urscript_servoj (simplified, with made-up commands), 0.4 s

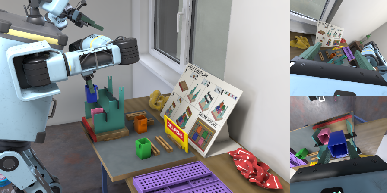R joints 114 2 -96 122 -98 88 -57, 289 47 242, 21 0 -98, 4 100 1, 48. L joints 40 69 17 138 -82 60 33, 391 250 505, 65 -69 -31, -57 -72 40, 110. Torso joints 474. Base. Camera -66 -1401 804, 38 85 -38, 92 -40 1
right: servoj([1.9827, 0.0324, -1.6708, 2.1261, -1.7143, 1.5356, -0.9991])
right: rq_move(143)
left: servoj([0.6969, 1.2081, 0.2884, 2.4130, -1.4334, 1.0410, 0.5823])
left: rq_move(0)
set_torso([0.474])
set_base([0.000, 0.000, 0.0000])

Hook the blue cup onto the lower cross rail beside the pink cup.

right: servoj([1.8887, -0.0367, -1.7989, 2.0661, -1.8496, 1.4763, -1.0005])
right: rq_move(158)
set_base([0.000, 0.000, 0.0001])
